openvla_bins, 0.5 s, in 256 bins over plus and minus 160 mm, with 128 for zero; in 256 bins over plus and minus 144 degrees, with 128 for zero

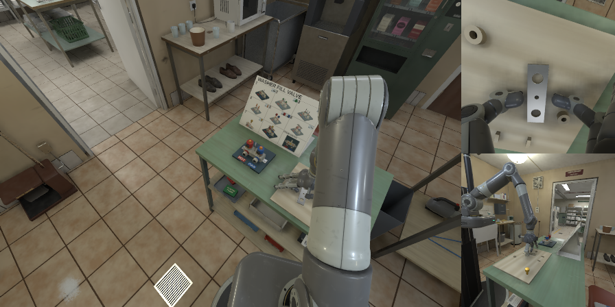R 342 191 954, 0 62 78, -88 -37 29, 44, tips 0 -35 158, 30 124 158, 0 32 160, -30 125 157. Base. Camera 878, 0 -63 -78

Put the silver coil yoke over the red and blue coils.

128 128 128 128 128 128 50 128 134 128 128 128 128 128 122 128 128 128 128 128 128 128
